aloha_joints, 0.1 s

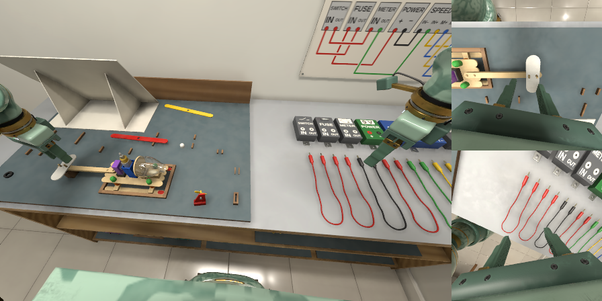R joints 120 67 -110 115 -116 106 -30, 423 -333 191, 0 -1 -100, 68 -73 0, 69. L joints 81 87 -83 98 117 -97 28, 400 523 102, 2 0 -100, 22 98 1, 42. Torso joints 333. Base. Camera 143 7 513, 62 6 -78, 9 -100 0
[1.417, 1.510, -1.443, 1.709, 2.041, -1.690, 0.495, 0.38, 2.090, 1.173, -1.925, 2.009, -2.018, 1.848, -0.526, 0.63, 0.333, 0.000, 0.000, 0.000]

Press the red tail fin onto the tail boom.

[1.403, 1.547, -1.425, 1.817, 2.050, -1.708, 0.267, 0.38, 2.090, 1.173, -1.925, 2.009, -2.017, 1.848, -0.526, 0.63, 0.333, 0.000, 0.000, 0.000]
